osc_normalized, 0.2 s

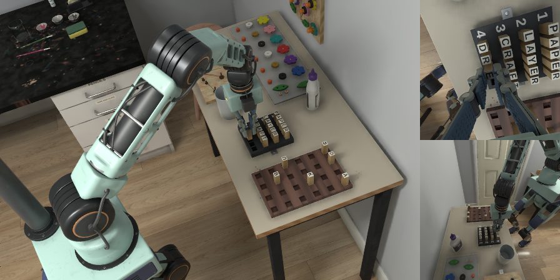R 529 167 72, -1 0 -100, 96 -27 -1, 13. Base. Camera 95 -621 1126, 23 60 -76, 83 -54 -17

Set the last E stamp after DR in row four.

[0.000, 0.001, -0.008, 0.000, 0.000, 0.000, 0.89, 0.000, 0.000, 0.000]
